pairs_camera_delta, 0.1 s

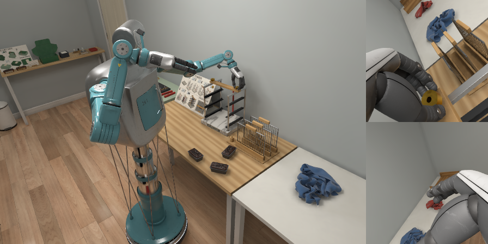R -1 -210 955, 67 6 74, 69 32 -65, 96, tips 15 -12 123, 21 106 124, 4 106 125. L 372 -238 1753, 7 85 53, -64 -36 68, 22, tips 18 -28 124, 24 -64 125, 7 -66 125. Base. Camera 1871, -8 -85 -52

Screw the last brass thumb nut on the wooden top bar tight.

R: position x=+1 y=+0 z=+0 rotation rx=+0.0 ry=-0.1 rz=+0.1 | L: position x=+2 y=-1 z=+1 rotation rx=+1.4 ry=+15.3 rz=+9.4 grip=+2 thumb thumb_x=-1 thumb_y=+1 thumb_z=+0 index index_x=+0 index_y=-1 index_z=+0 middle middle_x=+0 middle_y=-1 middle_z=+0 | base forward=+0 left=+0 turn_left=+0.0
